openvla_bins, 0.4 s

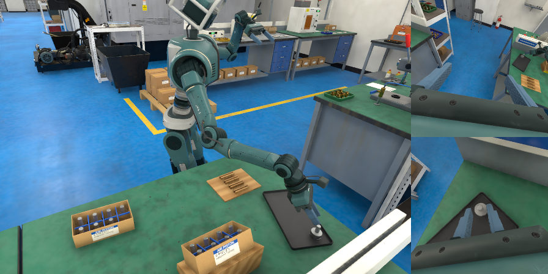R 364 263 842, 53 83 20, -38 44 -81, 30. L 328 -523 1392, 60 75 -28, -72 36 -59, 110. Base. Camera 726, 4 -86 -51

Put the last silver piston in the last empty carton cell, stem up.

139 150 136 128 128 128 69 128 128 128 128 128 128 255 128 128 128
